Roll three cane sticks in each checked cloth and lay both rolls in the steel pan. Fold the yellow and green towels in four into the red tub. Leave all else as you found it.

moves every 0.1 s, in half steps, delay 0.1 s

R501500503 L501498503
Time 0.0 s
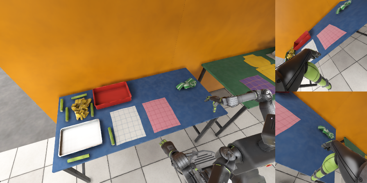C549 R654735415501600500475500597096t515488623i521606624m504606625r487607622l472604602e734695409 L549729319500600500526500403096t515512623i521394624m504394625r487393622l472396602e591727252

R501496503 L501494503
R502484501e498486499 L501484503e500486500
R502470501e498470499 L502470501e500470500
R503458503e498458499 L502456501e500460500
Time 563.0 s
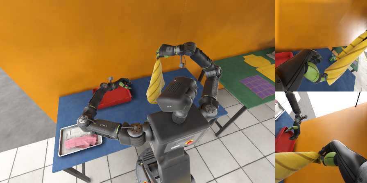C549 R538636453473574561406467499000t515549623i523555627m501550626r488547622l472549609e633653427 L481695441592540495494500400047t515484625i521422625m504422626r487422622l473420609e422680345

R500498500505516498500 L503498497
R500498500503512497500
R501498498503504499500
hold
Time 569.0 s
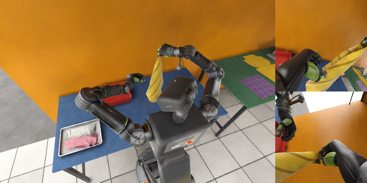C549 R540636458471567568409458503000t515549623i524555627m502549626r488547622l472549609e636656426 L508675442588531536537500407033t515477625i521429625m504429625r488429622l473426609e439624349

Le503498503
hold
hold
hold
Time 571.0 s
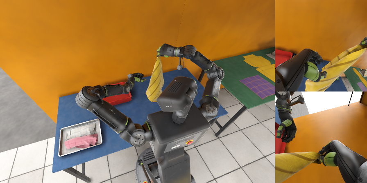C549 R539636457470567568410457502000t515549623i524555627m502549626r488547622l472549609e637656426 L509675442588531537538500408033t515477625i521429625m504429625r488429622l473426609e439624349

hold
hold
R501498496500496500500 L496500499500502500500
R500498494500492500500 L492500499500504500500
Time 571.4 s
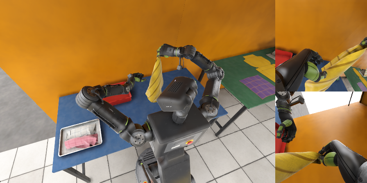C549 R539636457470567568410457502000t515549623i524555627m502549626r488547622l472549609e636656426 L509675442588531537538500408033t515477625i521429625m504429625r488429622l473426609e439624349

R499498491500488500500 L487502499500506500500
R499500491500484500500 L485504501500508500500
R501500492500482500500e508506497 L482504502500510500500
R501498492500482500500 L482504502500508500500
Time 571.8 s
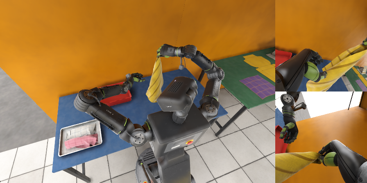C549 R539636456463567564410458493000t515549623i524555627m502549626r488547622l472549609e638658426 L506676443590531532533500406033t515477625i521429625m504429625r488429622l473426609e432633347

R500498489500482500500 L485506501500508500500
R500498489500482500500 L485506501502510501500
R501500492500482500500 L487506501500510500500
R499500491500482500500 L484506502499508502500
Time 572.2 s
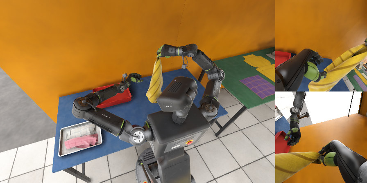C549 R538636454456567560411458482000t515549623i524555627m502549626r488547622l472549609e639659426 L503677443591531526528500404033t515477625i521429625m504429625r488429622l473426609e426643346

R500500489500482500500 L484508502501508503500
R500500489500482500500 L485508501502508501500
R500498489500482500500 L487508499500508500500
R501500492500482500500 L489506500500510500500
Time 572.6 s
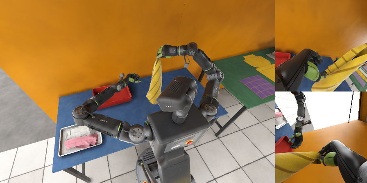C549 R538637452448567552415458469000t515549623i524555627m502549626r488547622l472549609e638663427 L498680444592533520521500402033t515477625i521429625m504429625r488429622l473426609e421662345

R501500492500482500500 L494508500500510500500
R501500492500482500500 L494508500500508500500
R499498491500482500500 L496508500499508502500
R499498491500482500500 L496510499501510503500
